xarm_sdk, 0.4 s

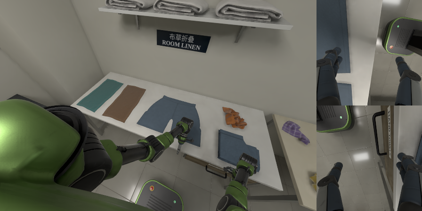R 416 -383 834, -1 -1 -100, 100 -5 -1, 126, tips 0 -73 146, 12 72 146, -12 72 146. L 496 13 869, -1 -2 -100, -100 -5 1, 126, tips 0 73 146, 12 -72 147, -12 -72 147. Base. Head 25 50. Camera 104 31 1788, 58 27 -77, 42 -91 0
right.set_servo_cartesian([416.1, -383.4, 833.6, -179.6, 0.6, 87.3])
right.set_gripper_position(850)
right.move_thumb(0.0, -73.4, 145.7)
right.move_index(11.5, 72.4, 146.3)
right.move_middle(-11.5, 72.4, 146.3)
left.set_servo_cartesian([495.9, 12.9, 868.9, 179.3, -1.3, -87.0])
left.set_gripper_position(850)
left.move_thumb(0.0, 72.9, 145.8)
left.move_index(11.5, -71.8, 146.5)
left.move_middle(-11.5, -71.8, 146.5)
base.move(0.0, 0.0, 0.0)
head.move(24.9, 50.0)

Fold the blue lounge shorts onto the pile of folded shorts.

right.set_servo_cartesian([416.0, -383.3, 833.6, -179.6, 0.6, 87.3])
right.move_thumb(0.0, -74.1, 145.5)
right.move_index(11.5, 72.5, 146.2)
right.move_middle(-11.5, 72.5, 146.2)
left.set_servo_cartesian([495.8, 13.1, 868.8, 179.3, -1.3, -87.0])
left.move_thumb(0.0, 73.8, 145.5)
left.move_index(11.5, -72.1, 146.4)
left.move_middle(-11.5, -72.1, 146.4)
base.move(3.5, -9.1, 2.0)
